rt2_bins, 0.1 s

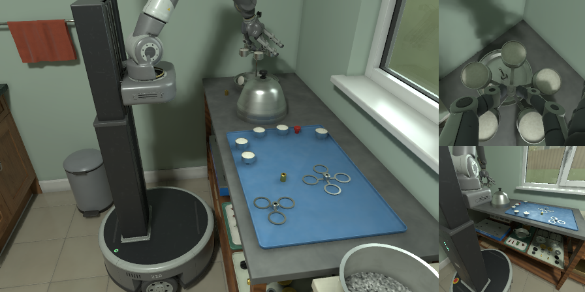R 602 406 1026, 34 35 -87, 72 -69 0, 14, tips 0 -21 175, 30 126 156, 0 17 177, -30 126 155. Base. Camera 178 -1257 1508, 11 84 -54, 99 -14 -2

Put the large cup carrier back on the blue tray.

0 125 113 133 128 128 128 254 128 128 128 128 128 128 128 128 128 128 128 128 128 128 128
